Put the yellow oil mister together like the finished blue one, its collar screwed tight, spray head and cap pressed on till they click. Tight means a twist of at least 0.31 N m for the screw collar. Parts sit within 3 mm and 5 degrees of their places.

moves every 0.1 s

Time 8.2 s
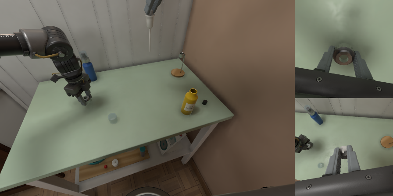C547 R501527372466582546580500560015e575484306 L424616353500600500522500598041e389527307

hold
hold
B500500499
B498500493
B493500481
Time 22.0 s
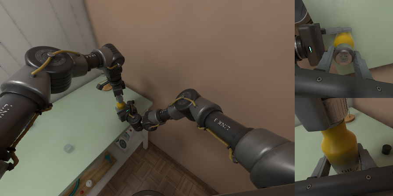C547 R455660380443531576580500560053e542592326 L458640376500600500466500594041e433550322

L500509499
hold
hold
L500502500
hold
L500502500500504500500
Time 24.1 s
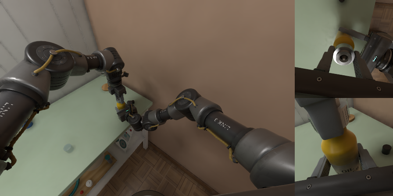C547 R455660380443531576580500559053e542592326 L458641376500600500560500420041e434547322

L500501500501553501500e499502500
L500501500501553500500e499499499
L500501501501553500500e499496500
L500501501501553500500
L500501501501549500500
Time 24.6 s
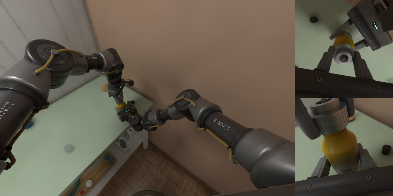C547 R455660380443530577580500560053e542593326 L458641376501600500464500407041e434546322

L500501500501530500500
L500501500501511500500
hold
hold
L500500500500500500500
hold
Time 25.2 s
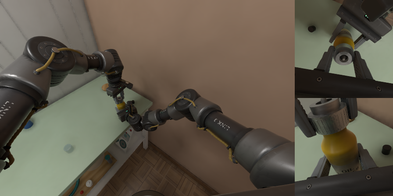C547 R455660380443531577580500560053e542593326 L458641375501600500447500415041e435544322

hold
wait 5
L500500500500500500510
hold
hold
hold
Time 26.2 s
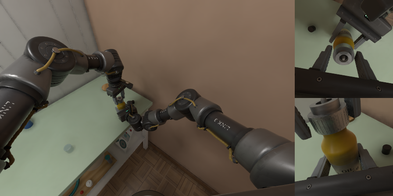C547 R455660380443531576580500560053e542593326 L458641375500600500448500415051e435544322

hold
L500500500501485500500
L501500501501463500500
L501500500500450500500e496516502
L500500500500448500500
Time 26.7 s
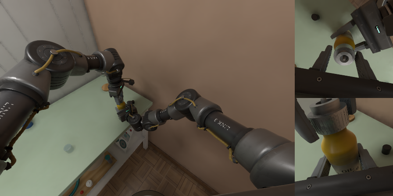C547 R455660380443531576580500560053e542593326 L459642376500600501492501400051e434548322

L499501500500448500500
L499500500500447500500
L500500499499447500500
L501500500499447500500
L501500499500448500500e500504501
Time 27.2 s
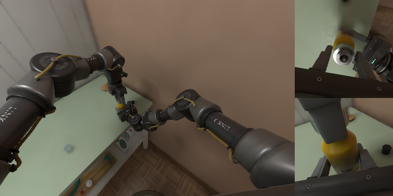C547 R455660380443531576580500560053e542593326 L458642376500600500580500440051e434555322

L500499499500447500500e498498501
L499500500500447500500
L500500500500447500500e501501501
L500500500500448500500e500498501
L501499500500448500500e500497500
